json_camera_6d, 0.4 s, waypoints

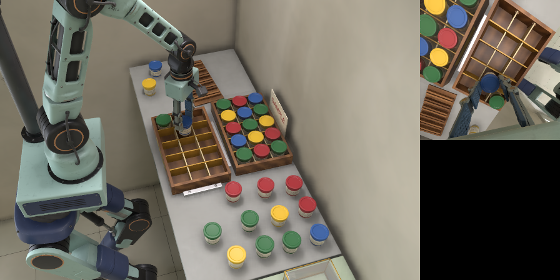R -81 -66 1433, 0 66 75, -48 66 -58, 48. Base. Camera 1130, 0 -66 -75
{"arm": {"position": [-0.081, -0.066, 1.433], "rotation": [0.878, 0.361, -0.316, -0.479, 0.656, -0.583], "gripper": 0.048}, "base": [0.000, 0.000, 0.000]}

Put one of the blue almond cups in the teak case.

{"arm": {"position": [-0.082, -0.045, 1.457], "rotation": [0.878, 0.358, -0.318, -0.479, 0.664, -0.574], "gripper": 0.044}, "base": [0.000, 0.000, 0.000]}
